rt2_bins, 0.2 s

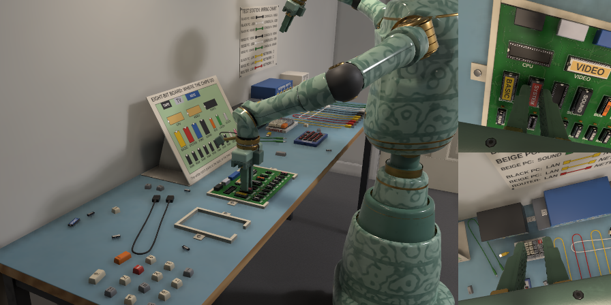R 487 -370 416, 40 -12 -91, -27 -96 1, 22. L 495 393 29, 1 0 -100, -27 -96 0, 14. Base. Camera 275 1586 574, 21 -92 -34, -97 -22 0

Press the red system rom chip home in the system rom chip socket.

0 128 128 128 128 128 128 205 127 128 127 128 128 128 255 128 128 128
